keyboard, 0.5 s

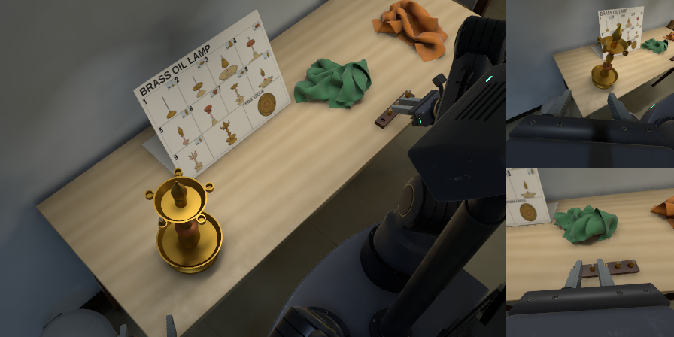R 420 1124 956, -59 56 59, 71 1 71, 27. L -183 910 264, -17 57 80, 98 0 21, 69. Base. Camera 1199, 0 84 55, 100 0 0

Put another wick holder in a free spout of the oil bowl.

R> f7 w3 e1
